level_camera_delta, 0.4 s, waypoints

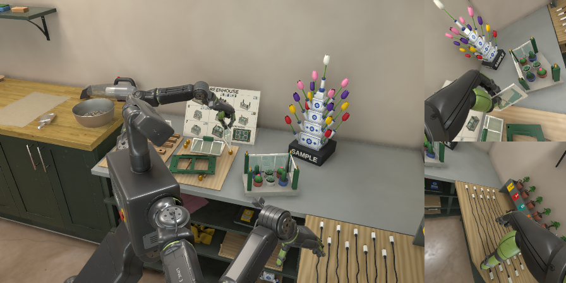R 232 810 682, 0 100 0, 89 0 45, 96, tips 15 -12 123, 21 106 124, 4 106 125, -13 107 122, -28 104 102. L 61 800 1416, 6 100 2, -96 6 -27, 0, tips 15 -39 124, 25 -53 126, 6 -53 125, -10 -43 56, -22 -42 51. Base. Camera 1065, -1 53 85, 100 1 0

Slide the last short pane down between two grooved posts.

R501501499t500500500 L597501389500528498501t502488496i498507497m500507496r500501501l501500500
